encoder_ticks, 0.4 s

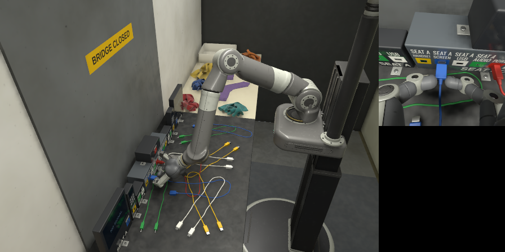R joints -15 58 25 106 -144 53 -143, 672 306 52, 73 3 -68, 5 -100 1, 12, tips 0 -20 159, 30 126 155, 0 15 161, -30 128 153. Torso joints 868. Camera 225 1206 1047, 24 -78 -58, -96 -27 -3
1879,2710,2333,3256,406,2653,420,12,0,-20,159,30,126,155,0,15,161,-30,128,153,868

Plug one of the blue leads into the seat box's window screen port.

1887,2721,2334,3227,415,2636,401,0,0,-2,148,30,126,156,0,-12,143,-30,126,156,868
